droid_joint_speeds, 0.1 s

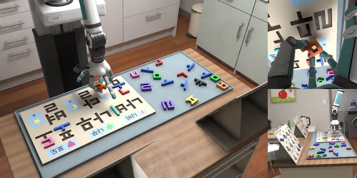R joints -5 39 121 1 20 -115, 486 42 884, 0 1 -100, -49 87 1, 43, tips 0 -29 147, 105 -34 135, 18 25 146, -18 24 146, -109 -35 133. Torso joints 785. Base. Camera 1432 -268 1698, -68 35 -65, 45 89 1

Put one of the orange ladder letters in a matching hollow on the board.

[0.65, 0.06, -0.16, -0.12, 0.07, 0.11, 0.82, 0.000, 0.000, 0.000, 0.000, 0.000, 0.000, 0.000, 0.000, 0.000, 0.000, 0.000, 0.000, 0.000, 0.000, 0.000, 0.000, 0.000, 0.000, 0.00]
